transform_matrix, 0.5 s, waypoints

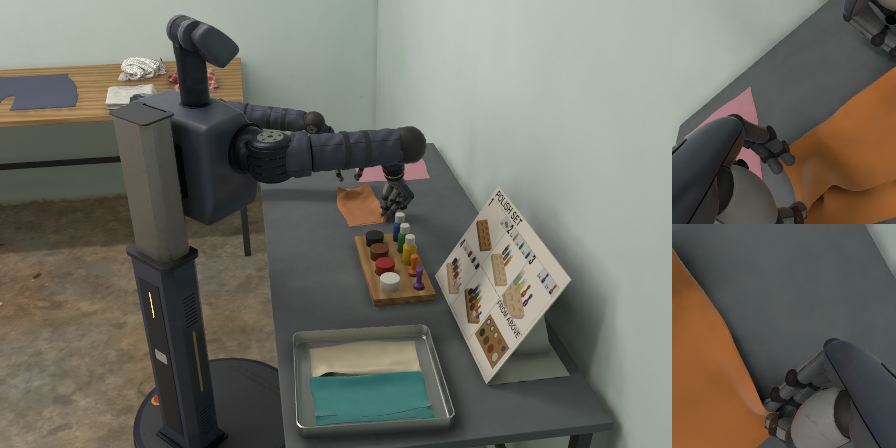R 557 -230 23, -37 17 -91, 89 -22 -40, 0, tips 17 33 124, 24 45 124, 6 43 124, -10 43 56, -22 42 51. L 622 -31 61, 2 -1 -100, -76 65 -3, 35, tips 15 -22 124, 24 -72 125, 6 -72 125, -10 -40 66, -21 -39 60. Base. Camera -996 -1266 1070, 68 54 -50, 62 -79 -1
right matrix: 0.272 0.889 -0.369 0.557 0.960 -0.224 0.168 -0.230 0.067 -0.400 -0.914 0.023; gripper: 0.000; thumb: 0.017 0.033 0.124; index: 0.024 0.045 0.124; middle: 0.006 0.043 0.124; ring: -0.010 0.043 0.056; little: -0.022 0.042 0.051
left matrix: -0.652 -0.758 0.024 0.622 -0.758 0.652 -0.015 -0.031 -0.004 -0.028 -1.000 0.061; gripper: 0.035; thumb: 0.015 -0.022 0.124; index: 0.024 -0.072 0.125; middle: 0.006 -0.072 0.125; ring: -0.010 -0.040 0.066; little: -0.021 -0.039 0.060
base: 0.000 0.000 0.000

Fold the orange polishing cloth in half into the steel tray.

right thumb: 0.017 0.051 0.117; index: 0.021 0.038 0.121; middle: 0.005 0.038 0.120; little: -0.022 0.041 0.051
left matrix: -0.631 -0.775 0.022 0.622 -0.776 0.631 -0.012 -0.031 -0.004 -0.025 -1.000 0.054; gripper: 0.053; thumb: 0.015 -0.013 0.124; index: 0.024 -0.081 0.125; middle: 0.006 -0.081 0.125
